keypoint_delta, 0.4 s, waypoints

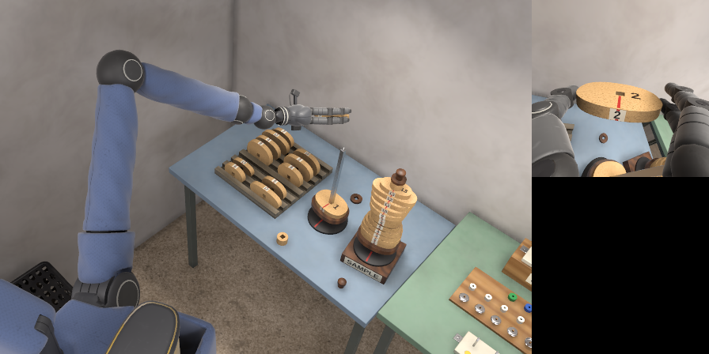R 301 1276 1504, 87 25 43, 50 -51 -70, 137, tips 0 -79 176, 15 84 178, -15 76 178. Base. Camera 1645, 5 73 68, 100 -7 0

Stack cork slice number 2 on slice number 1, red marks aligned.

R547465328459385548487502556t500509502i500500500m500488502 B500500500
